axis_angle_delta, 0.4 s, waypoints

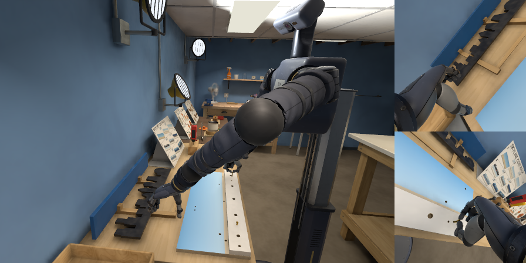R 250 -195 80, -11 -15 -98, 96 -27 -7, 0, tips 17 35 107, 19 53 108, 6 44 68, -10 41 61, -21 40 55. L 522 239 124, 0 0 -100, -94 34 0, 84, tips 15 3 124, 21 -96 125, 4 -96 125, -13 -97 122, -28 -97 106. Base. Camera 375 884 614, 7 -96 -27, -100 -8 4

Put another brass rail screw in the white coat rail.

right position: -0.1 0.6 -1.4; rotation: 0.59 -0.03 -0.80 0.1; thumb: 0.1 0.3 -0.2; index: 0.0 -0.3 -0.1; middle: 0.0 0.0 0.1; ring: 0.0 0.0 0.0; little: 0.0 0.0 0.0
left position: 0.0 0.0 0.0; thumb: 0.0 0.1 0.0; index: 0.0 0.0 0.0; middle: 0.0 0.0 0.0; ring: 0.0 0.0 0.0; little: 0.0 0.1 0.0
base: 0.0 0.0 0.0
